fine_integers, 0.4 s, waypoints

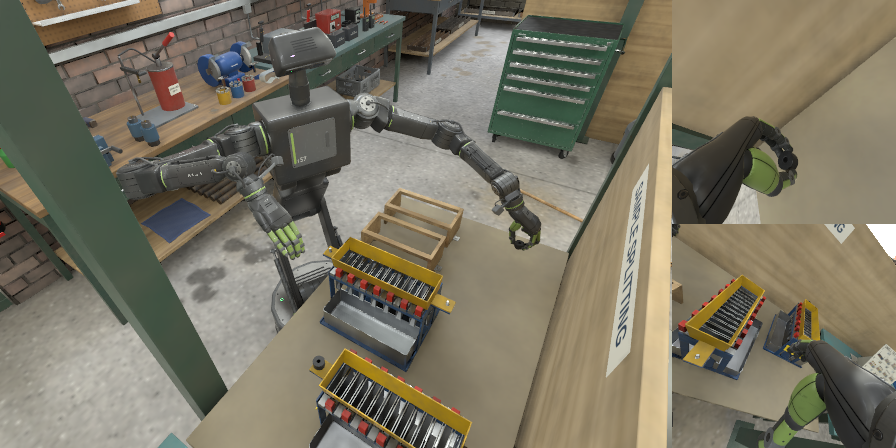R 403 -228 339, 0 0 -100, 94 35 0, 96, tips 15 -22 117, 21 116 118, 4 117 119, -12 117 115, -28 114 95. L 573 530 108, 0 0 -100, -89 -45 0, 21, tips 15 -27 124, 24 -63 125, 6 -63 125, -10 -41 57, -21 -40 52. Base. Camera 1117 -388 1024, -68 30 -67, 44 90 -5
40264,-22779,33934,17971,25762,-14,9600,1524,-2208,11747,2140,11582,11817,399,11665,11945,-1231,11655,11544,-2821,11384,9530,57337,52980,10834,-26752,16389,40,2092,1461,-2693,12407,2390,-6261,12540,648,-6311,12464,-989,-4105,5711,-2143,-4048,5172,0,0,0

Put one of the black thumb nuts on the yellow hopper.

40309,-22726,33993,17972,25762,-9,9600,1653,-2203,11768,2145,11578,11820,364,11769,11866,-1234,11658,11540,-2794,11389,9470,54242,44470,17834,-25491,18374,21,593,1658,-4345,12007,2246,-5312,12241,589,-5761,12272,-1015,-4287,5578,-2120,-4089,5125,13,13,-3
